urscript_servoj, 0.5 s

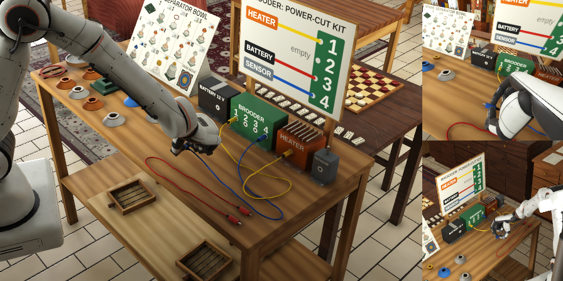R joints 7 19 121 58 44 -91, 568 109 53, -19 36 -91, 91 40 -3, 0, tips 25 51 154, 26 79 157, 9 62 95, -14 58 84, -30 57 76. Torso joints 506. Base. Camera 235 -1037 951, 27 76 -59, 94 -34 0
servoj([0.1262, 0.3297, 2.1200, 1.0081, 0.7763, -1.5832])
rq_move(255)
set_thumb([0.025, 0.051, 0.154])
set_index([0.026, 0.079, 0.157])
set_middle([0.009, 0.062, 0.095])
set_ring([-0.014, 0.058, 0.084])
set_little([-0.030, 0.057, 0.076])
set_torso([0.506])
set_base([0.000, 0.000, 0.0000])

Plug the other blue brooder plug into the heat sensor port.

servoj([0.0802, 0.2943, 1.9412, 0.5920, 0.7398, -0.9206])
rq_move(254)
set_thumb([0.028, 0.074, 0.143])
set_index([0.030, 0.059, 0.144])
set_middle([0.009, 0.063, 0.090])
set_ring([-0.014, 0.060, 0.079])
set_little([-0.031, 0.059, 0.072])
set_base([0.000, 0.000, 0.0002])
